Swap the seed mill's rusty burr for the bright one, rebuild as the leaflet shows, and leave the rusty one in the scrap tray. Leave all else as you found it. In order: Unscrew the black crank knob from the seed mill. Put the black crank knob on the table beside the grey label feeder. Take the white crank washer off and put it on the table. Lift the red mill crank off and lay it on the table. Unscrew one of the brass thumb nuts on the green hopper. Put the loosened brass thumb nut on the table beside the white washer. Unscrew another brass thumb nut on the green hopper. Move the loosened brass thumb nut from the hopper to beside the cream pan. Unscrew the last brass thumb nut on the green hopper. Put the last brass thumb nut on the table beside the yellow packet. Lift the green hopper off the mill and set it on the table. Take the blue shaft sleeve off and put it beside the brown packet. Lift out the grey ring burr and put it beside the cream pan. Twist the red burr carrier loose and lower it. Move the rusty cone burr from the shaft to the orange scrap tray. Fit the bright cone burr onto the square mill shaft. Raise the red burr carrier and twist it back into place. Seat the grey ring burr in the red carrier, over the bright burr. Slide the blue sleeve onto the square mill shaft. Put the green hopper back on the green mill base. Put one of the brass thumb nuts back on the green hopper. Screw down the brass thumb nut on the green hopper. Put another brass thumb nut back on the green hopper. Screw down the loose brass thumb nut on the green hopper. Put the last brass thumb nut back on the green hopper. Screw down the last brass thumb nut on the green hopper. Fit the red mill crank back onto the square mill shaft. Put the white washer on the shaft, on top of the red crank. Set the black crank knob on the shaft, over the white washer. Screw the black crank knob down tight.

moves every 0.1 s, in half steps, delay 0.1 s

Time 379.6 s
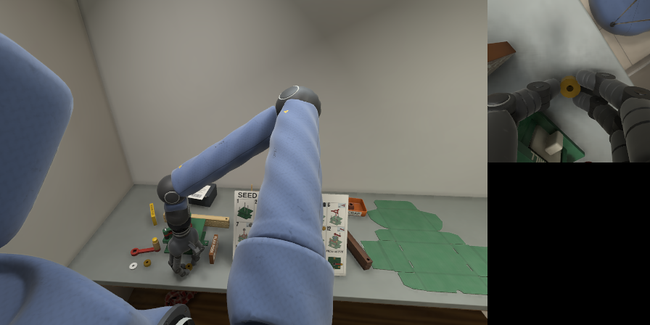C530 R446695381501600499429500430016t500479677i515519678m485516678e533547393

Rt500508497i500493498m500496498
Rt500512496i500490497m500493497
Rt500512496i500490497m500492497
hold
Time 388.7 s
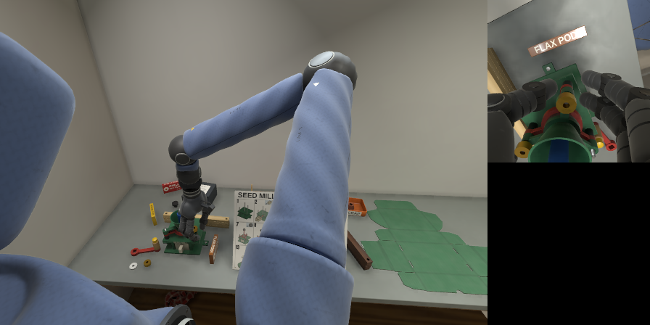C530 R455668402500600499450499413028t500476676i515525678m485529679e544526382

R457498529m500494499
R450498516m500493499
R451498491t500499500
R460500463i500493498m500499500
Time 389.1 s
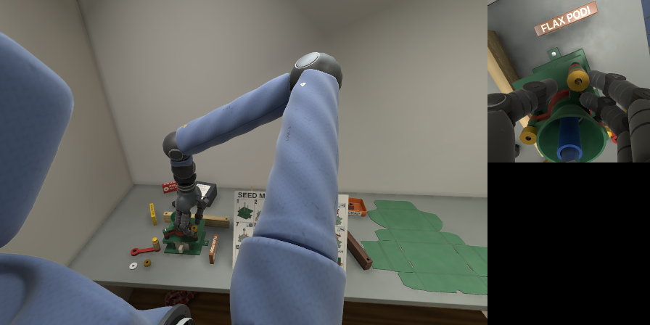C530 R446668406500600499450499413030t500474677i515529679m485525678e536528385

R480498467i500497499
R491496485i500499500m500501500
Rt500505499
Rt500506499
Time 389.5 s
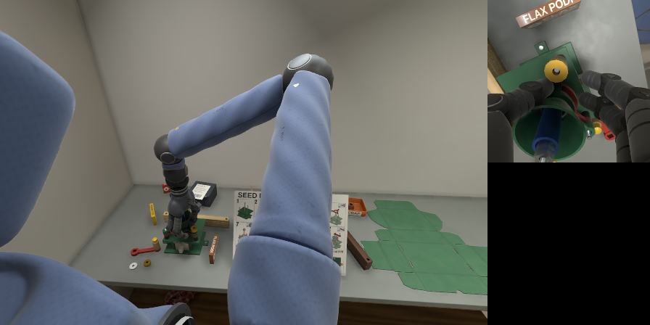C530 R443669402500600499450499414033t500469678i515524678m485525678e535528385

R497496494t500507498i500501500
R516496487t500508498e515494493
R537496479t500508498e534490485
R547496471
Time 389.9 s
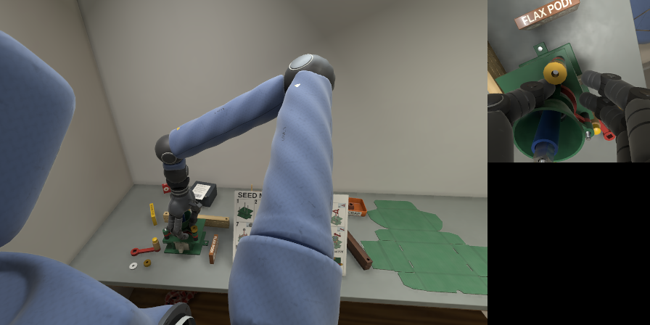C530 R445668401500600499450499413032t500471677i515525678m485525678e538527384

R548500464t500510498
R538498495t500514497
R521498535t500511497
R494500546t500501500
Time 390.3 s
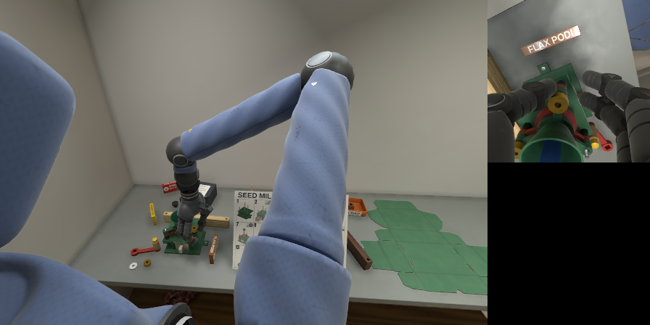C530 R454668399500600500450500413025t500478676i515525678m485525678e546527381

R472500536t500496501e470504512
R457498529t500494502m500494499e456500514
R450498516t500496501m500493498
R451498489i500493499m500497499
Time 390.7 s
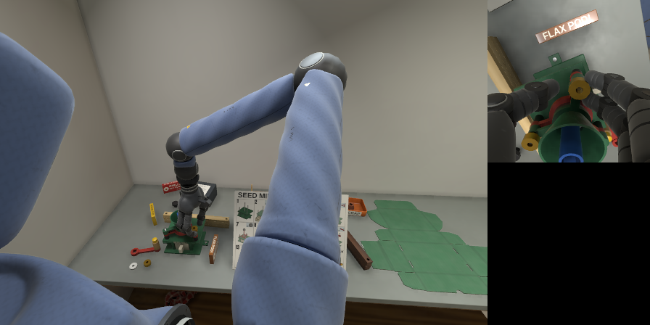C530 R448668406501600499450499413031t500475677i515531679m485526678e537528384

R466498462t500499500i500492499m500499500
R502498459i500497499
R534498467
R547496469i500501500e546494483
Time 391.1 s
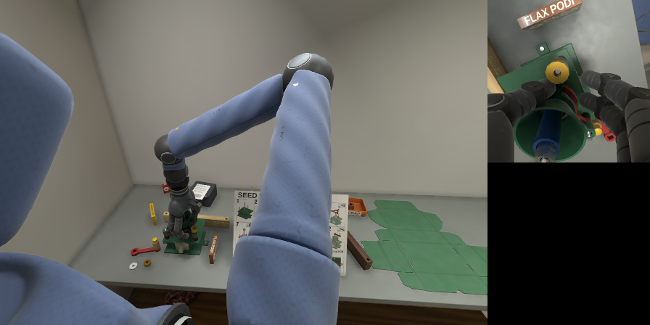C530 R445669401500600500450500413032t500469678i515524678m485525678e539528384

R547498467t500508498
R534498498t500510498m500501500
R519498537t500508498
R494500546t500501500
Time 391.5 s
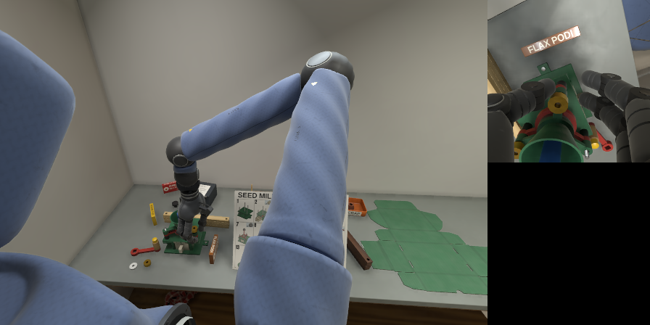C530 R454668399500600500450500413028t500474676i515525678m485525678e546527381

R472500534t500499500
R457500529m500494499e456504516
R450498517t500498500m500493498e454502515
R453498490i500494499m500497499e464504513
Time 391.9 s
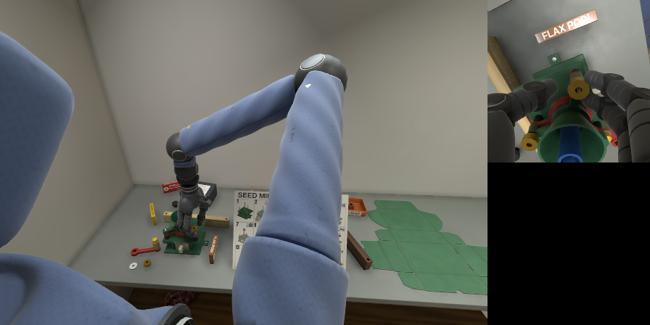C530 R448669406500600499450499413032t500474676i515531679m485526678e537528384

R466500462i500492498m500499500e481502508
R500496457i500497499
R534496467i500499500
R547496469t500502500i500501500
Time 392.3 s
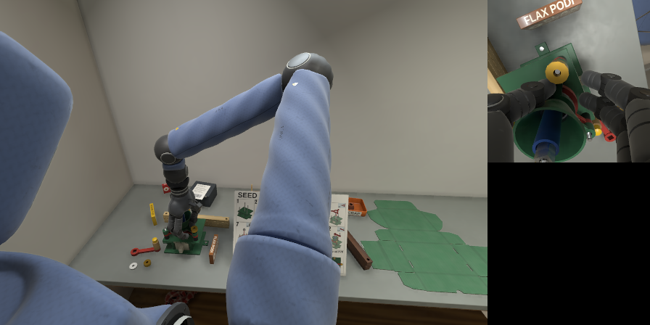C530 R445669401500600500450500413033t500469677i515524678m485525678e539527384

R547500467t500508499
R535498500t500511498
R519498537t500508498e513502495
R494500546t500501499
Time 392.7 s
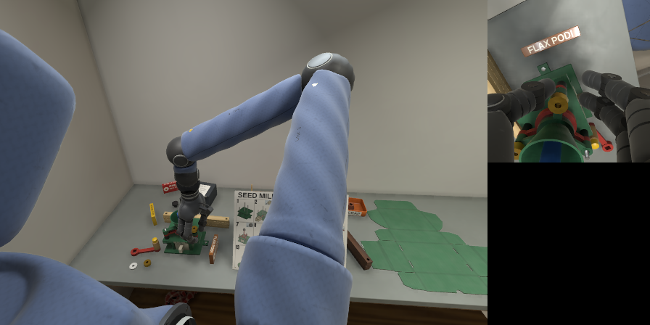C530 R454668399500600500450500413027t500475677i515525678m485525678e546527382

R472500534t500498500
R457500529
R450498517m500493498
R451498491i500494499m500498499
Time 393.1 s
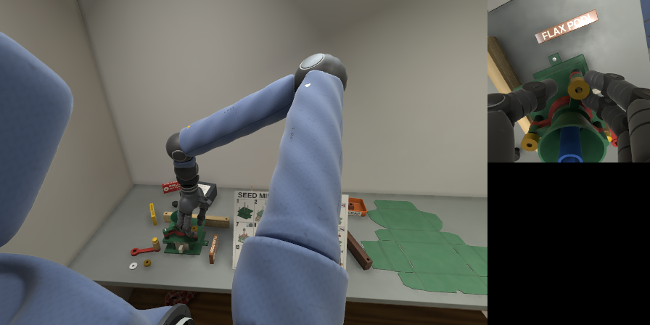C530 R448669406500600499450499413032t500474676i515531679m485526678e538529385

R466498462i500492499e476496504
R502498457i500497500
R534496467i500499500
R547498469i500501500
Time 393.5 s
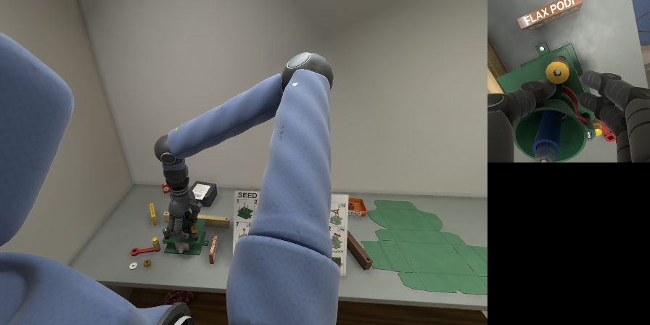C530 R445669401500600500450500413033t500469677i515524678m485524678e539527384

R545500467t500508498
R533498500t500510498
R519498537t500508498
R496500545t500501500e491506506
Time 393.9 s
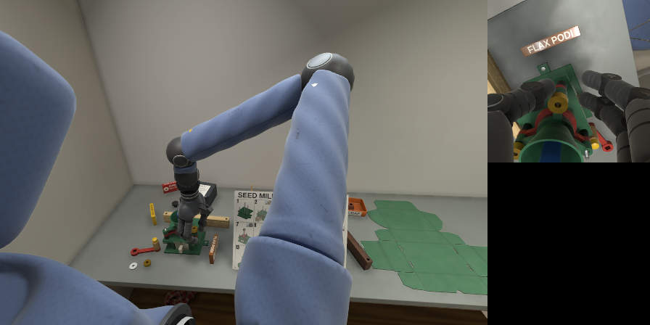C530 R454668399500600500450500413028t500474676i515525678m485524678e546528382

R476500533e474502511
R479500518t500498501
R493500505m500493499
Ri500497500m500494499
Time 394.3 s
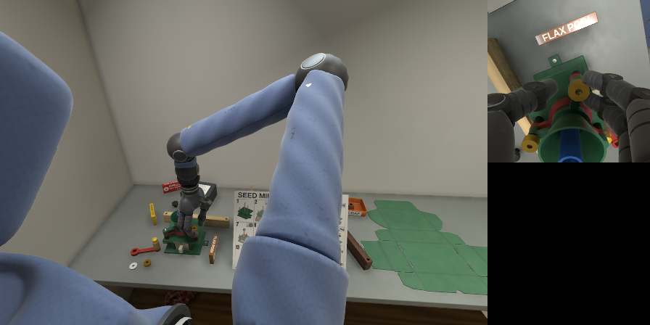C530 R451669405501600499450499413031t500474676i515528678m485528678e542528383

R498498500m500494499
R494498503i500495500m500493499
R476498511i500495499m500493499
R456498512i500494499m500493499
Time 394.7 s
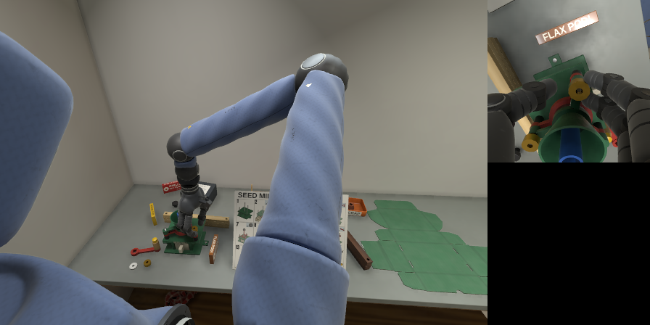C530 R451669405500600499450499413031t500474677i515529679m485526678e540528384

R451500491i500491498m500499500
R464500462i500490498m500502500
R498496460i500497499m500504500e507496495
R534496467i500502500m500503500e538494485
